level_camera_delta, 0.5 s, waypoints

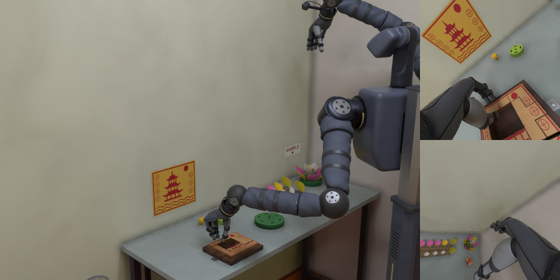R 436 129 1932, 0 100 0, -20 0 98, 96, tips 15 -12 123, 21 106 124, 4 106 125, -13 107 122, -28 104 102. L 22 767 1509, 0 100 0, 68 0 -73, 24, tips 15 -26 124, 24 -65 125, 6 -65 126, -10 -43 56, -22 -42 50. Base. Camera 1509, 0 26 97, 100 2 0

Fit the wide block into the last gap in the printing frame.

R500500500500500500500 L563444560500514500564t500531500i500467500m500465500r500502506l501503508 B500500500
